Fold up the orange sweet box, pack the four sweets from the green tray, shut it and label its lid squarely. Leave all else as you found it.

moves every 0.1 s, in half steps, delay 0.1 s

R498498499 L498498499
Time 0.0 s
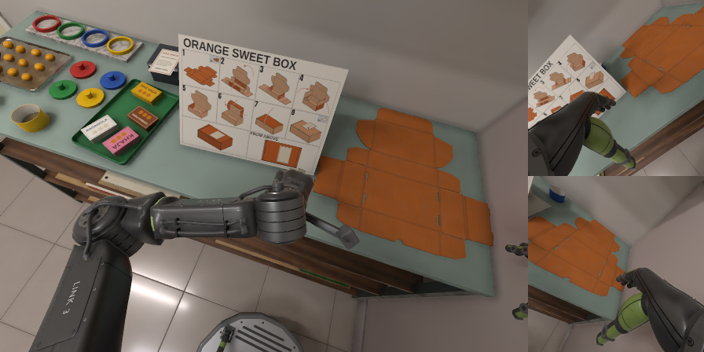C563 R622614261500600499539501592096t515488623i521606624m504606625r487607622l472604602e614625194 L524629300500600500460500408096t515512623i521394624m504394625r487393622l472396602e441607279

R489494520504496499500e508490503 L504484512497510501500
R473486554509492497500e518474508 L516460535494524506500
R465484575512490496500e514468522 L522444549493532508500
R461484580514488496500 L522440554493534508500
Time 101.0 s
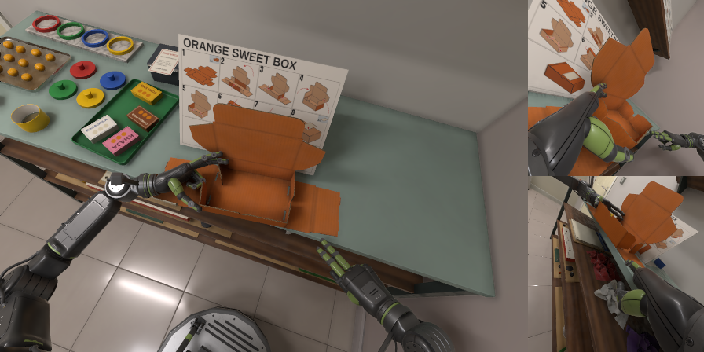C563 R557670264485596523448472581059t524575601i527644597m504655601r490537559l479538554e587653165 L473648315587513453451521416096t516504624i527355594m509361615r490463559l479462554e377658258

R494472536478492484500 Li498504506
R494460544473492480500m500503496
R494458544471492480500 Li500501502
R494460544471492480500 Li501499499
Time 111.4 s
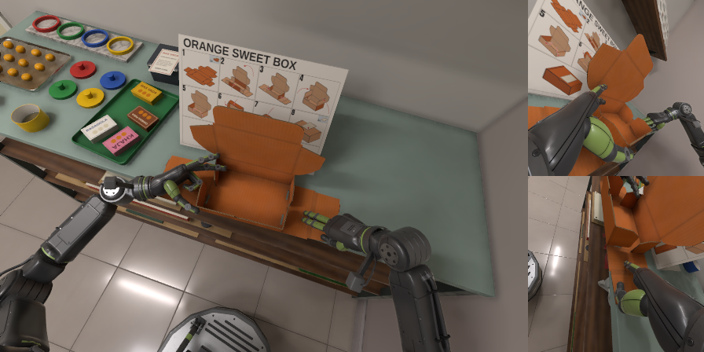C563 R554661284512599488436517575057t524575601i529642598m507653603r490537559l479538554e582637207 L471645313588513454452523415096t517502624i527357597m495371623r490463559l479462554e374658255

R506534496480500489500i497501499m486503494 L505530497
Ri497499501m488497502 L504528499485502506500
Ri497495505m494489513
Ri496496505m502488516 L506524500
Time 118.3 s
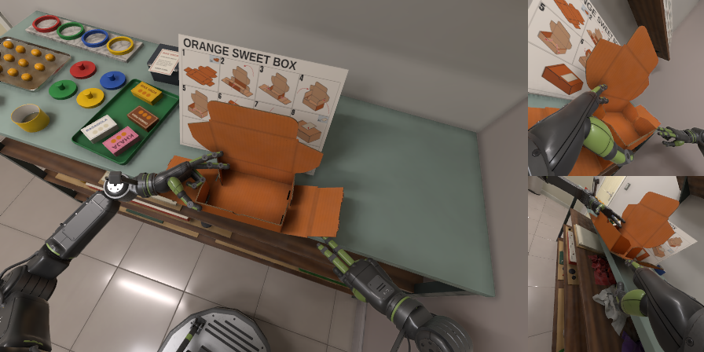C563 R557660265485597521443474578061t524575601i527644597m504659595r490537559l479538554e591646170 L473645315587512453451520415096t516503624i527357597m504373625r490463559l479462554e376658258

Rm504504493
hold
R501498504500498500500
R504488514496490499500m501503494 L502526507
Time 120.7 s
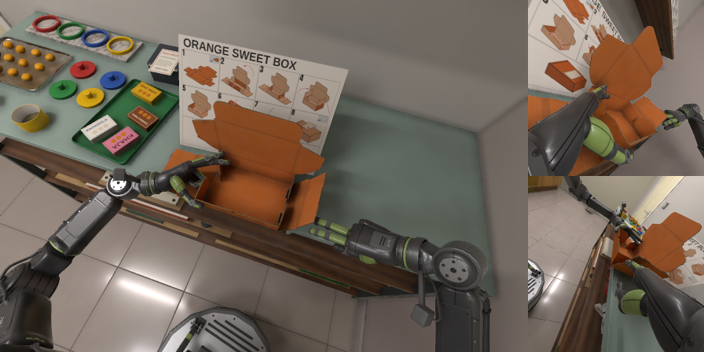C563 R556647278488599505415488551060t524575601i527644597m502656598r490537559l479538554e587635200 L474648317587512452451517415096t516502624i527355596m515367620r490463559l479462554e377658259

Rm504498502 Lm498496497
Rm507495507 Li500502502m498497497
Rm507495507 Li500502502m498497497
Rm505495507 Lm499497497
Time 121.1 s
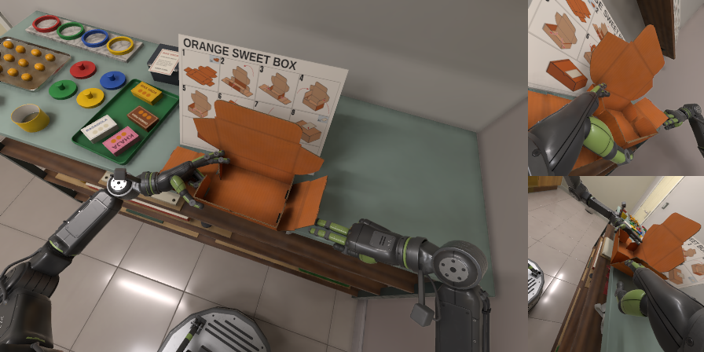C563 R556647278488599505415488551057t524575601i527643597m507652602r490537559l479538554e587635200 L474648317587512452451516414096t516502624i527355595m518364616r490463559l479462554e377658259

Rm500495506 Lm499496496
Rm495500501 Lm500497496
Ri500501499m494503496 Li499501501m500497496
Ri500502498m496505494 Lm500496496
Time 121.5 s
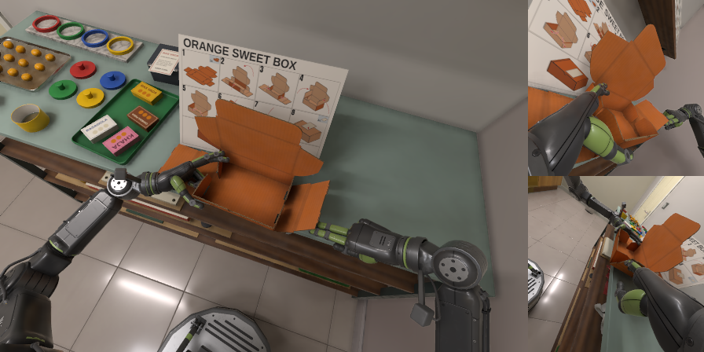C563 R556647278488599505415488551056t524575601i527643598m506649607r490537559l479538554e587635200 L474649317587512452451515414096t516502624i529356595m520363613r490463559l479462554e377658259

Ri500501499m498505494 Lm500496496
Rm500506493 Lm501496496
Lm501496495
Rm502505493
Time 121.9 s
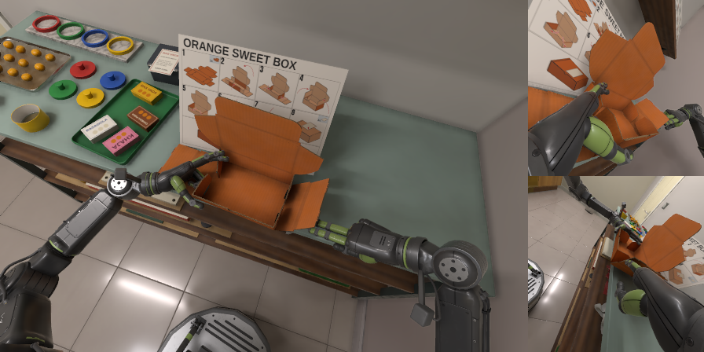C563 R556647278488599505415488551059t524575601i527644596m504653602r490537559l479538554e587635200 L474649317587512452451515414096t516502624i530355594m521361611r490463559l479462554e377658259

Rm502505493 Lm501496495
Rm502505493 Lm501496495
Rm502505493 Lm501496495
Rm501505493 Lm501496495
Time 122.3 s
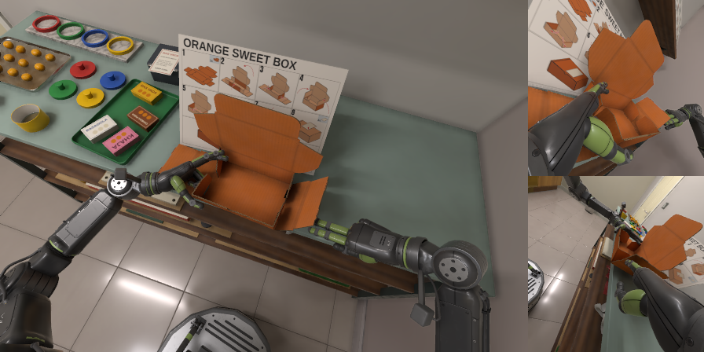C563 R556647278488599505415488551061t524575601i527644596m505658597r490537559l479538554e587635200 L474649317587512452451515414096t516502624i531355594m521361609r490463559l479462554e377658259

Rm500504493 Lm501496494
Rm499503495
Rm497502496
Rm497502497 Lm502497495
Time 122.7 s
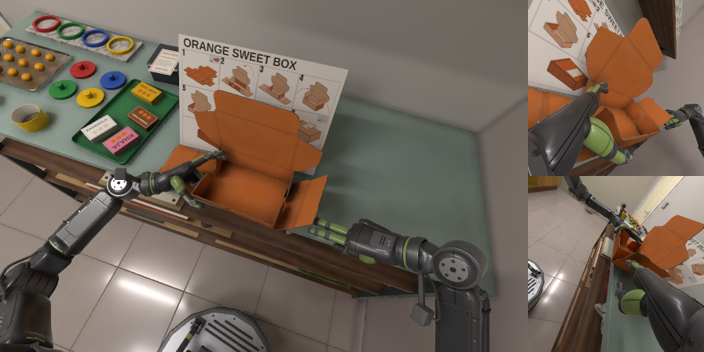C563 R556647278488599505415488551062t524575601i527644596m505660593r490537559l479538554e587635200 L474649317587512452451515414096t516502624i532355594m521360606r490463559l479462554e377658259

Rm497501499 Lm502497495
Rm499500499 Lm501497495
Rm501497504 Lm501498495
Rm503492510 Li495501502m501498496
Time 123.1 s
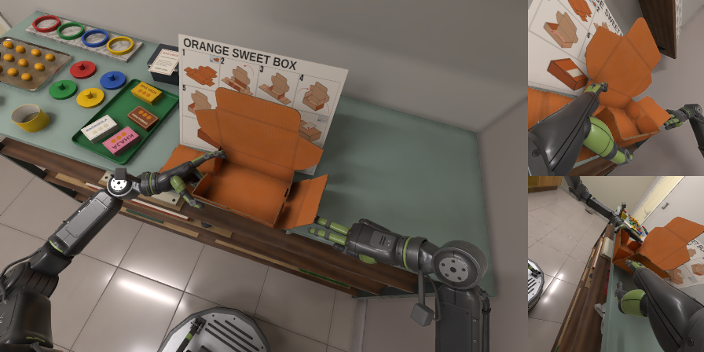C563 R556647278488599505415487551061t524575601i527644596m502659594r490537559l479538554e587635200 L474649317587512452451515414096t516502624i532356595m522358602r490463559l479462554e377658259

Rm504487514 Lm502498496
Rm504487513 Lm502498496
Rm503491510 Lm502498495
Ri500499500m499502499 Lm502498495
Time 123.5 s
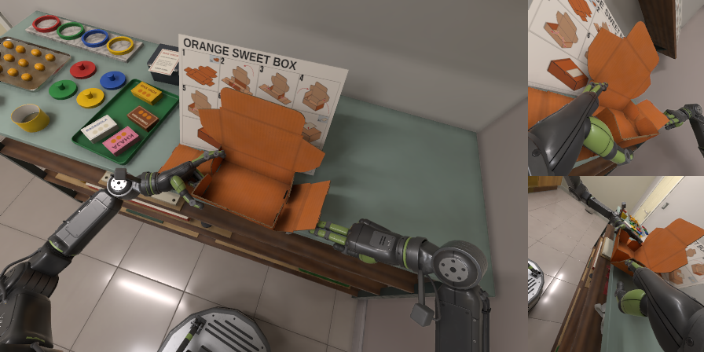C563 R556647278488599505415488551054t524575601i527644597m507645609r490537559l479538554e587635200 L474649317587512452451515414096t516502624i532356595m522357598r490463559l479462554e377658259

Rm498507493 Lm501498495
Rm497508492 Lm501498495
Rm498505494 Lm502498495
Ri500501500m498505495 Lm502498495
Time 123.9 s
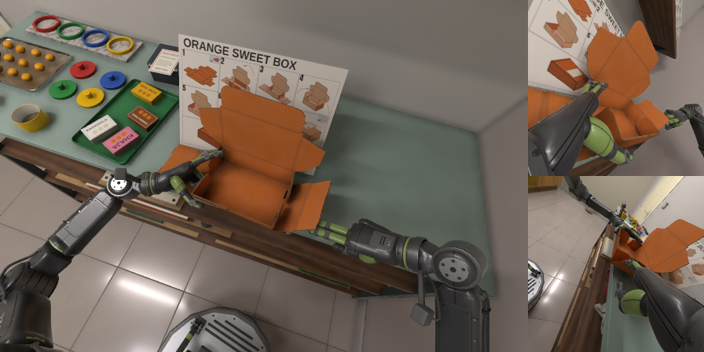C563 R556647278488599505415488551057t524575601i527643597m505652604r490537559l479538554e587635200 L474649317587512452451515414096t516502624i532355595m521356594r490463559l479462554e377658259

Rm498505494 Lm501499495
Rm499505494 Lm501501498
Rm500504494
Rm501505493 Lm501502501
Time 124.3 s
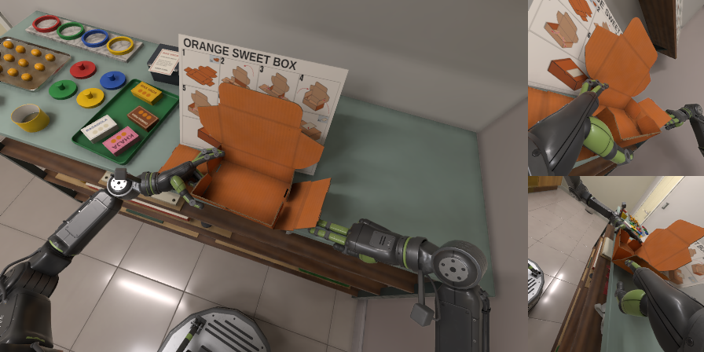C563 R556647278488599505415488551060t524575601i527644597m503656599r490537559l479538554e587635200 L474649317587512452451515414096t516502624i531357597m521355589r490463559l479462554e377658259

Rm502505493 Lm501503501
Rm502505493 Lm501503501
Rm502504494 Lm501503501
Rm501501498 Lm501503501
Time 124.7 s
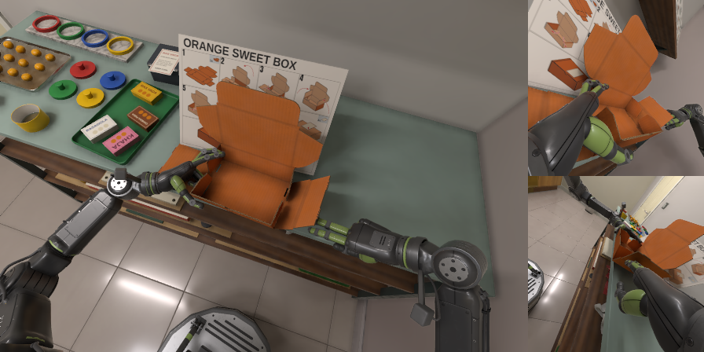C563 R556647278488599505415488551062t524575601i527644597m505660593r490537559l479538554e587635200 L473649317587512452451515414096t516502624i531358598m521357589r490463559l479462554e377658259

Rm501497504 Lm501504501
R501500496t497483513i499484515m501476524r500503507l500501505
R508518494503500503500t491438524i497445529m501435531 Lm501504501
R515538492506502506500m501441523
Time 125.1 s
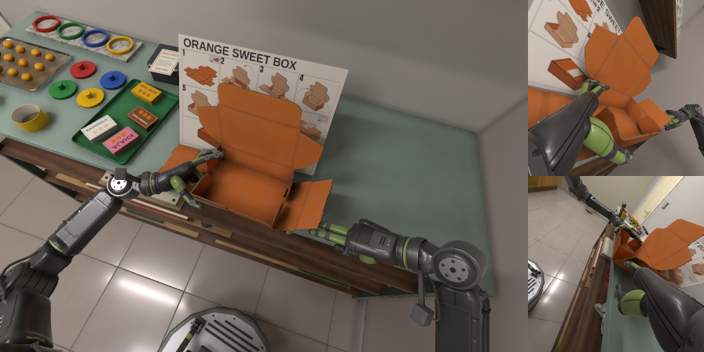C563 R556647278488599505415487551058t522567608i526635606m506646610r490539563l479538557e587635200 L473649317587512452451515414096t516502624i531359599m521358590r490463559l479462554e377658259

R520546490506504508500i498462511 Lm501504501
R517544493506502508500i499483502m500489500
R506528506505496510500i500490500m500488500 L501494504m501504501
R496510520505492510500i500495500m500488500 L502488513
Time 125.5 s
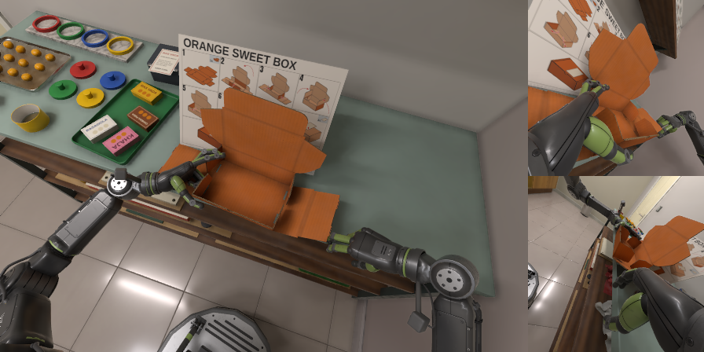C563 R559657277482598509417480551060t515514625i524584626m506594626r490540566l479539559e587641194 L474649317587512452451514414096t516502624i530360600m521360590r490463559l479462554e377658259

R485494533505488510500i500497500m500489500 L503486518m501504500
R477486539506484513500t501509499i500496500m500499500r500500499 L501486517
R474482540506482513500t501520497i499490499m500496499r500500497l500500498 L497482520499504502500t501500500
R477484537505484510500t500498500i500501500m500498500r499500500l500500501 L494480523498506506500m502502500
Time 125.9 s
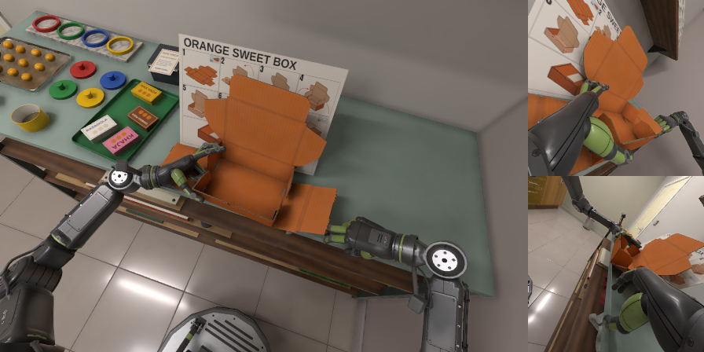C563 R555656285471595511414469542048t515518624i524579626m506583626r490540566l479539559e583641202 L474646321587512451450513414096t516502624i530359599m519363591r490463559l479462554e378657262

R486488523r500500501l500500501 L492478525499508508500m502502500
R496494505501498503500 L490478524500508506500
L489476526500508506500
L491476527499508508500
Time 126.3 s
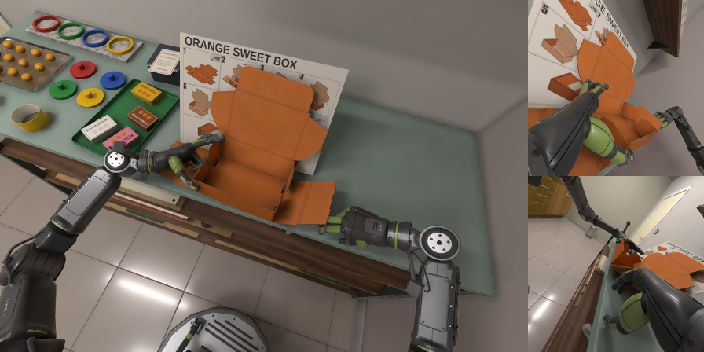C563 R553654289467594511414465536051t515514625i524580626m506580626r490540566l478539560e579639209 L472642327583515446445510417096t516503623i530358598m519364591r490463559l479462554e381652268

L491478527499510508500t499499500
L492480525500508506500
L495486515501504504500
hold
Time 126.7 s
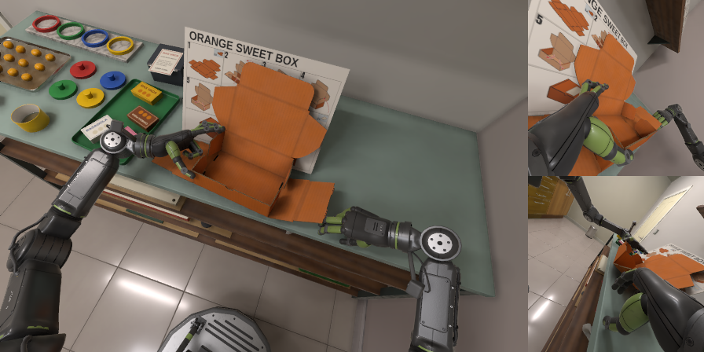C563 R553654289467594511414465536052t515513625i524581626m506580626r490540566l478539560e579639209 L470638333579519441439507421096t516503623i530358598m519364591r490463559l479462554e385648275

hold
hold
hold
R499498496
R500496494 Lt501500501
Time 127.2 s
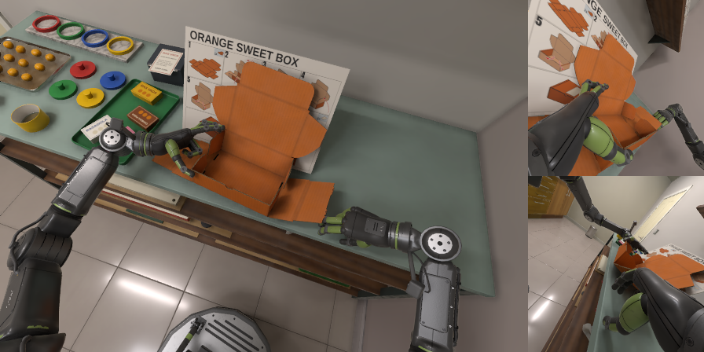C563 R553654289467594511414465536052t515513625i524581626m506580626r490540566l478539560e579639209 L469638333578520441439506421096t516502623i530358598m519364591r490463559l479462554e385647276

R500496494
Lt501499500
Lt500499500
hold
Lt498508500m492501507
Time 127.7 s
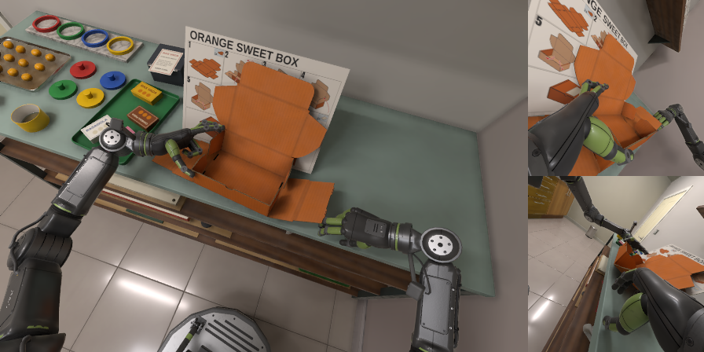C563 R553654289467594511414465536052t515513625i524581626m506580626r490540566l479539560e580640208 L469638333578520441439507421096t516503624i530358598m519364591r490463559l479462554e385647276

Lt500518496m489502508
Lt502521493m489502508
Lt502518492m492503507
Lt501512494m496504508
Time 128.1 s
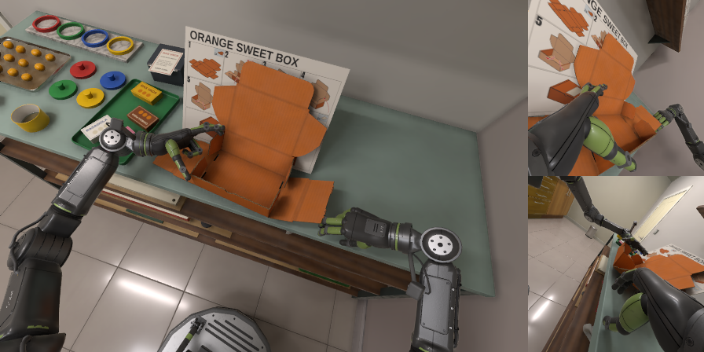C563 R553654289467594511414465536052t515513625i524581626m506580626r490540566l479539560e580640208 L469638333578520441439507421096t516519621i527357597m508366599r490463559l479462554e385647276

Lt500507496m498504507
Lm500504507
Lm500505507
Lm500505507
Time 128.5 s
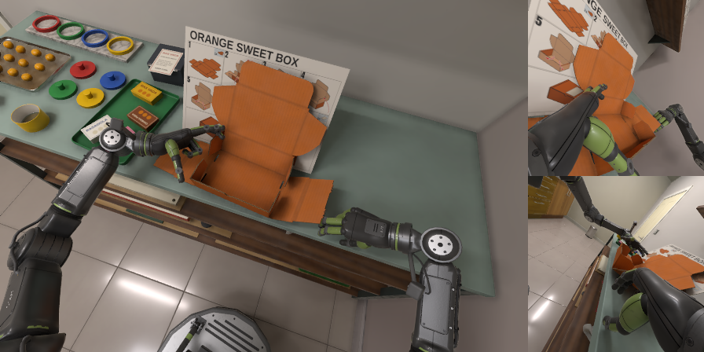C563 R553654289467594511414465536052t515513625i524581626m506580626r490540566l479539560e580640208 L469638333578520441439507421096t517530615i527357597m504370608r490463559l479462554e385647276

Lm500505507
Lm500505506
Lm500506506
Lm500502504
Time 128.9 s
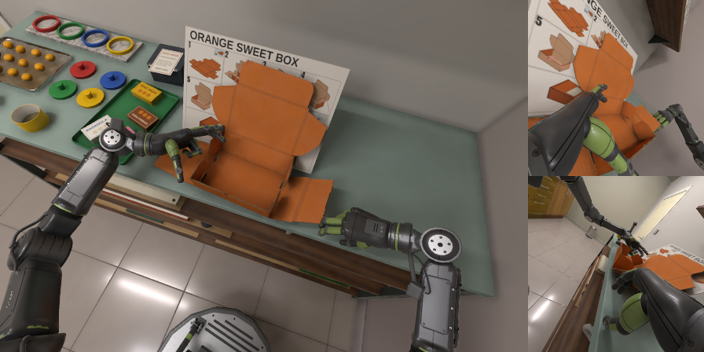C563 R553654289467594511414465536052t515513625i524581626m506580626r490540566l479539560e580640208 L469638333578520441439507421096t517531614i527357597m504376617r490463559l479462554e385647276

R504492495t500497500i500502500m500503500 L497496495m500499502
R518460491 L483492488m500496500
R524428491499502497500 L466486480m500495500e467486485
R492430512493512489500 L458484475m500495499
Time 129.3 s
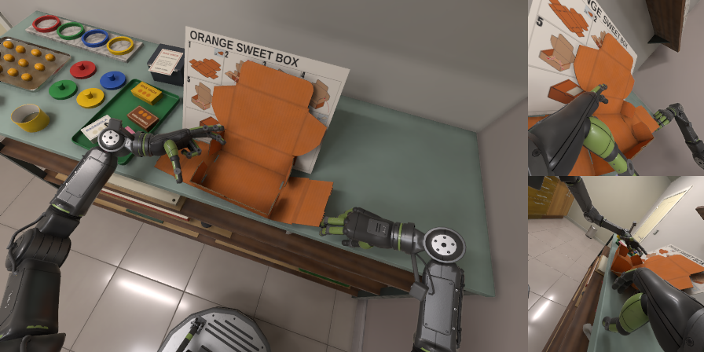C563 R554651288467594511414465536055t515511625i524582626m506582626r490540566l479539560e580638208 L468638333578520441439507421096t517531614i527357597m504376620r490463559l479462554e384647275

R451450539489522482500e491458533 L456484475m500496499
R432468553486526478500e479460544 L458486475
R429474556486526478500e468458551 L461488478
R426478558488526479500e461456554 L477490486
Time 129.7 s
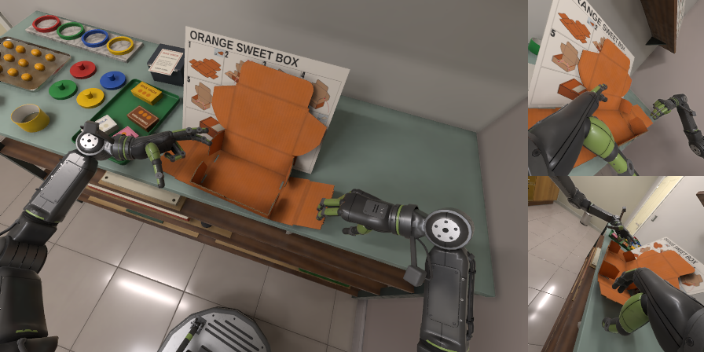C563 R548640295480598507416479550057t515511625i524582626m506583626r490540566l479539560e579628215 L458635328579520441439507421096t517531614i527357597m504371619r490463559l479462554e375643270

R427478556488526479500 L494494494
R425480555487528481500
R422480556489528482500 L501496496
R419490553492526487500
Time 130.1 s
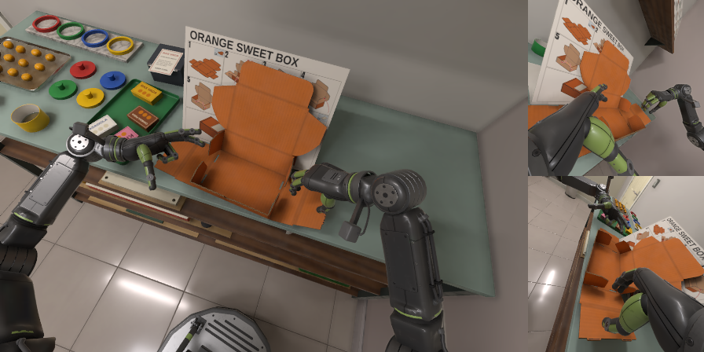C563 R532635308496600499426498568057t515511625i524582626m506583626r490540566l479539560e568618227 L455634326578520441439507421096t517531614i527357597m504371619r490463559l479462554e372642268

R415500547496526492500
R416506544501526496500e441468533
R417512540503524499500e446458524 Le502500501
R432530534502520501500e451472520
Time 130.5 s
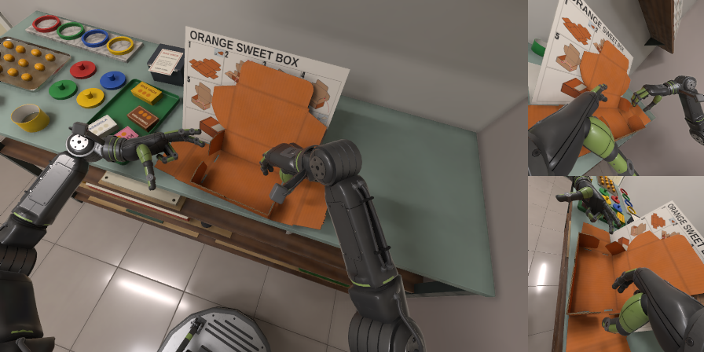C563 R513635319503600495441506581057t515511625i524582626m506583626r490540566l479539560e553610237 L455634326578520441439506421096t517531614i527357597m504371619r490463559l479462554e372642268

R448554525502516501500e464494513
R473572512502510501500e488508504
R496586501e508522496
R506582496e509534497
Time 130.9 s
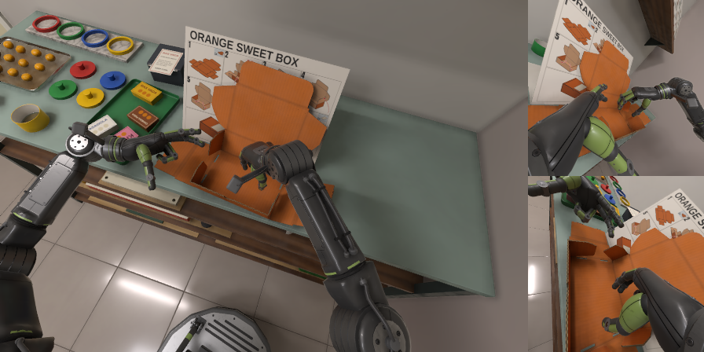C563 R501646326503600495452506587057t515511625i524582626m506583626r490540566l479539560e546607240 L455634326578520441439507421096t517531614i527357597m504371619r490463559l479462554e372642268

R504564493e508532496
R500544494
R500534494
R502534494i500502500m500502500
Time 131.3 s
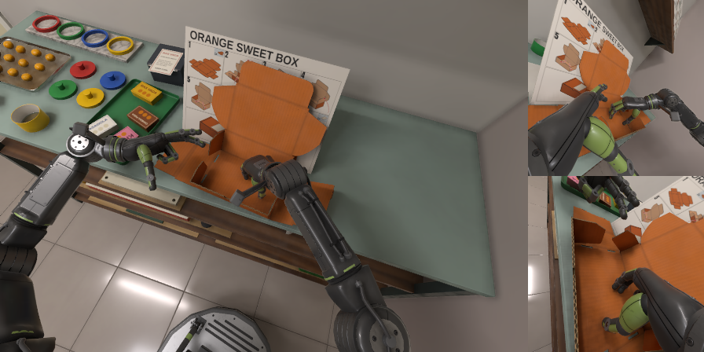C563 R502659325502600497452503588056t515511625i523581625m506581625r490540566l479539560e549612239 L455634326578520441439507421096t517531614i527357597m504371619r490463559l479462554e372642268

hold
Ri501503501m500503501
R502532494i501504501
hold
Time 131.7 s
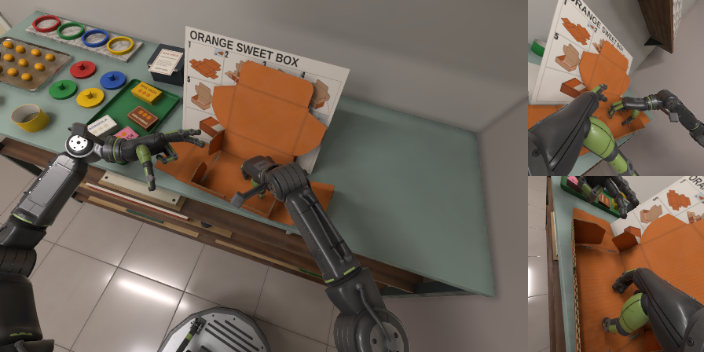C563 R502659325501600499452502588055t515510624i523581625m506581624r490540566l479539560e549613239 L455634326578520441439507421096t517531614i527357597m504371619r490463559l479462554e372642268

Rm501504501
Ri502505501m501505502 L503502503
Rt501501500i502506501 L503502505
L503502505
Rm501506502
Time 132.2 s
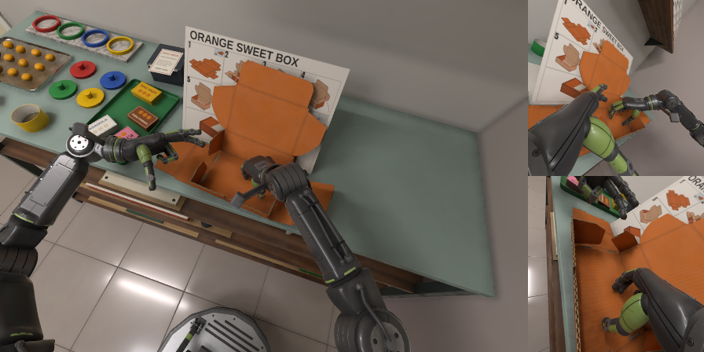C563 R502659325501600499452501588055t515511624i523581625m506581625r490540566l479539560e549613239 L455634326578520441439507421096t517531614i527357597m504371619r490463559l479462554e373642268

Ri502507501 L501500503
hold
Rm500506502
R500528494i502508501m500507502
R499524496
R499520496
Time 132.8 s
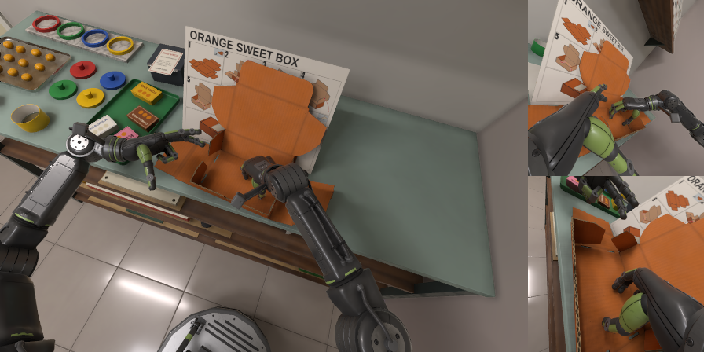C563 R502659325501600499452501588056t515511624i524582625m507582625r490540566l479539560e549613239 L455634326578520441439507421096t517531614i527357597m504371619r490463559l479462554e373643269

R499518496t500499500i502508500
Rm500507501
Ri501508500
hold
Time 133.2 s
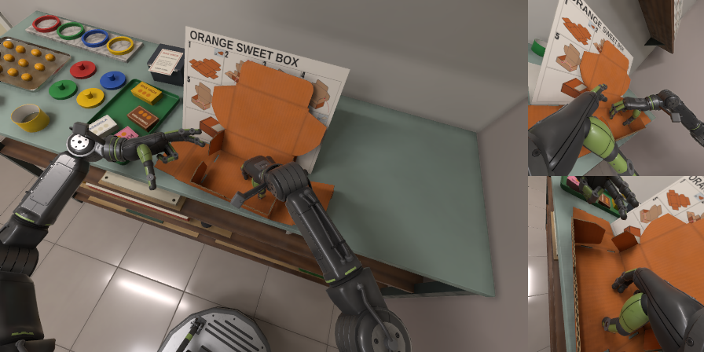C563 R502659325501600498452502588057t515511624i524583626m507582625r490540566l479539560e549613239 L455634326578520441439507421096t517531614i527357597m504371619r490463559l479462554e373643269

hold
hold
R501518485492498497500i500499500m500503502 L501498496
R500516475i500498500 L498498493
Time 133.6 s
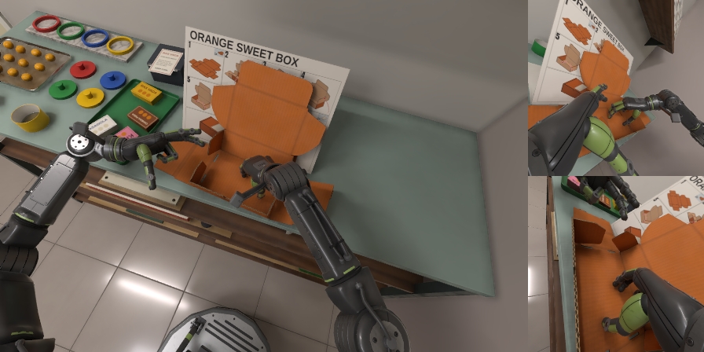C563 R501659325501600498452502588062t515511624i525589626m506586625r490540566l479539560e549613239 L455634326578520441439507421096t517531614i527357597m504371619r490463559l479462554e373642269

R498516468492496497500i500495500m500500502 L497498491
R495516465i499495500m501496502 L497498489
R495516465492496497500i499496500m502493501 L497498489
R495516465492494497500m502490501 L497496489
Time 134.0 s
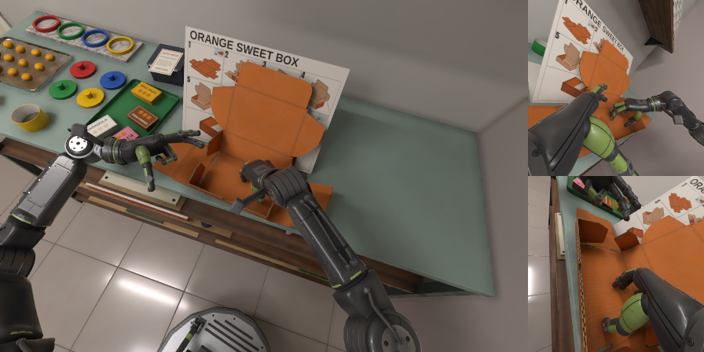C563 R501659321501600499451502587064t515510624i524586626m504593626r490540566l479539560e553613237 L455634325578520441439506421096t517531614i527357597m504371619r490463559l479462554e371642267

R497516465m503488501 L497496489
R497516465492496497500m503487501 L497498491
R498516468m502487500 L497498491
R497516470491496497500m501488500 L497498489
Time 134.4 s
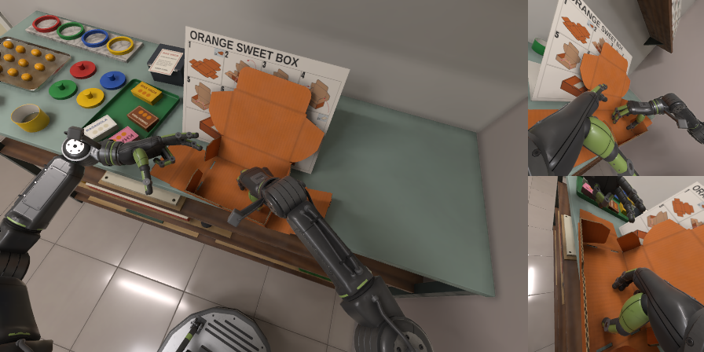C563 R500659316501600499449502586060t515510624i524584626m506588626r490540566l479539560e558613235 L454634323578520441439507421096t517531614i527357597m504371619r490463559l479462554e370642266

R499514477
Ri500498500
Rm500498500
Ri501497500m500501500
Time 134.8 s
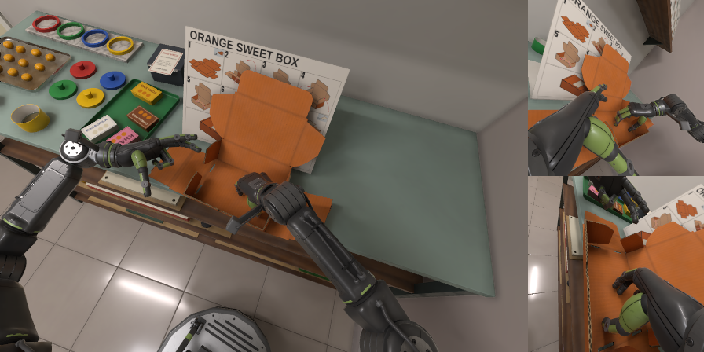C563 R499659312501600498447503585055t515510624i523585625m507576625r490540566l479539560e559613234 L453634322578520441439507421096t517531614i527357597m504371619r490463559l479462554e369641265

Rm500503501
Rm500504501
Ri501496500m500506501
Rm500507501 L501496496
Ri501495500m499508501
Rm499509501
